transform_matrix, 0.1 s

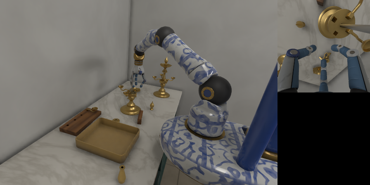R 514 -384 168, -1 2 -100, 100 2 -1, 48, tips 0 -31 147, 28 16 147, -28 16 147. Base. Camera 150 614 555, 30 -87 -39, -93 -36 7
matrix: -0.018 1.000 -0.007 0.514 1.000 0.018 0.018 -0.384 0.018 -0.006 -1.000 0.168; gripper: 0.048; thumb: 0.000 -0.031 0.147; index: 0.028 0.016 0.147; middle: -0.028 0.016 0.147
base: 0.000 0.000 0.000

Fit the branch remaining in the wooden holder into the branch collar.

stay
